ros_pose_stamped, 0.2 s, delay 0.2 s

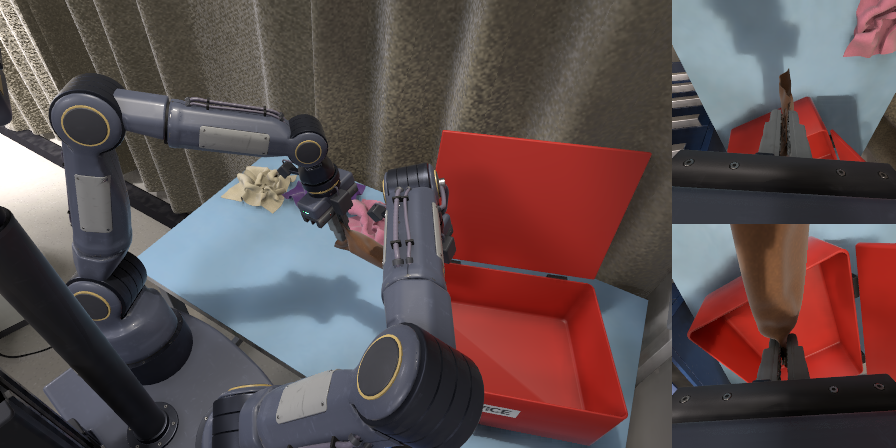R 452 -265 243, 20 -24 -95, 97 16 16, 6. L 430 -64 243, 16 -24 -96, 99 1 16, 6. Base. Camera -23 -434 868, 53 45 -72, 65 -76 0
right_pose: {position: {x: 0.4522, y: -0.2649, z: 0.2429}, orientation: {x: 0.647, y: 0.746, z: -0.027, w: 0.156}}
right_gripper: {position: 0.0064}
left_pose: {position: {x: 0.4299, y: -0.0642, z: 0.2431}, orientation: {x: 0.702, y: 0.697, z: -0.026, w: 0.142}}
left_gripper: {position: 0.0064}
base: {forward: 0.0000, left: 0.0000, turn_left: 0.000}

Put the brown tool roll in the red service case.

right_pose: {position: {x: 0.4673, y: -0.3191, z: 0.2432}, orientation: {x: 0.633, y: 0.755, z: -0.029, w: 0.170}}
right_gripper: {position: 0.0045}
left_pose: {position: {x: 0.4288, y: -0.1194, z: 0.2434}, orientation: {x: 0.685, y: 0.709, z: -0.032, w: 0.162}}
left_gripper: {position: 0.0044}
